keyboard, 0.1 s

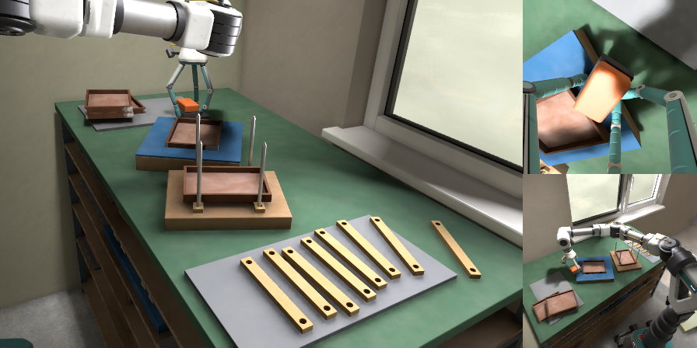R -168 434 1253, 3 99 -16, 84 7 54, 36, tips 0 -42 199, 6 15 194, -4 14 194. Base. Camera 1290, 4 44 90, 100 -8 0

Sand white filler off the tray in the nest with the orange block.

> w8 i1 e1 j1 x15
